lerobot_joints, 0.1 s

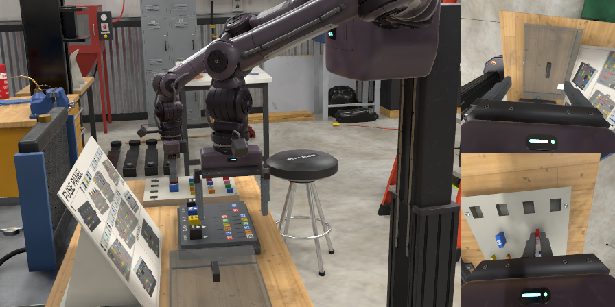R joints 64 49 -94 63 -61 -4 110, 507 -388 21, -1 0 -100, -12 -99 0, 9. L joints 102 55 -124 98 -65 4 35, 475 314 163, 0 0 -100, 99 -12 0, 110. Torso joints 938. Base. Camera 697 1354 565, -20 -94 -26, -98 22 -3
{"right_j1.pos": 64.0, "right_j2.pos": 49.3, "right_j3.pos": -93.8, "right_j4.pos": 62.7, "right_j5.pos": -61.4, "right_j6.pos": -4.3, "right_j7.pos": 109.6, "right_grip.pos": 8, "left_j1.pos": 102.2, "left_j2.pos": 54.8, "left_j3.pos": -124.2, "left_j4.pos": 97.6, "left_j5.pos": -65.2, "left_j6.pos": 3.7, "left_j7.pos": 34.9, "left_grip.pos": 100, "t1.pos": 937.8, "forward.pos": 0.0, "left.pos": 0.0, "turn_left.pos": 0.0}

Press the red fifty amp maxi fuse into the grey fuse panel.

{"right_j1.pos": 64.0, "right_j2.pos": 49.3, "right_j3.pos": -93.8, "right_j4.pos": 62.7, "right_j5.pos": -61.4, "right_j6.pos": -4.3, "right_j7.pos": 109.6, "right_grip.pos": 0, "left_j1.pos": 102.2, "left_j2.pos": 54.8, "left_j3.pos": -124.2, "left_j4.pos": 97.6, "left_j5.pos": -65.2, "left_j6.pos": 3.7, "left_j7.pos": 34.9, "left_grip.pos": 100, "t1.pos": 937.7, "forward.pos": 0.1, "left.pos": 0.1, "turn_left.pos": 0.0}
